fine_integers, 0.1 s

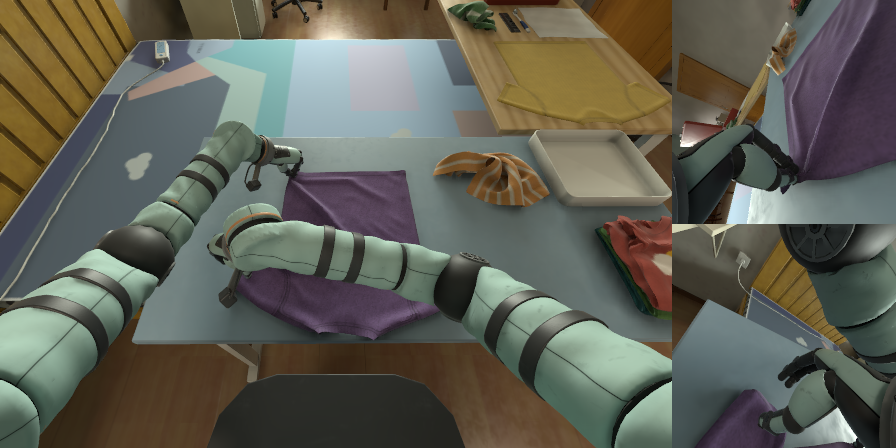R 372 190 856, 0 -1 -100, 56 83 -1, 44, tips 13 11 105, 18 67 105, 3 67 105. L 658 112 802, 24 0 -97, -41 90 -10, 0, tips 10 -33 105, 18 -38 104, 3 -42 106. Base. Head 0 50. Camera 126 2 1371, 55 0 -83, 0 -100 0
37198,19009,85628,9248,30012,-95,4397,1278,1083,10482,1794,6738,10545,321,6743,10512,65847,11150,80195,-6339,28315,-757,0,1042,-3298,10504,1803,-3832,10423,310,-4218,10616,0,0,0,13,8738

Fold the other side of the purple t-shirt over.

36799,19605,85265,9229,30025,-34,4381,1264,1047,10439,1733,6798,10494,342,6762,10517,65858,11135,80194,-6336,28315,-741,0,1680,-6486,8857,1446,-1964,9370,437,-3042,9963,3,9,1,26,8711
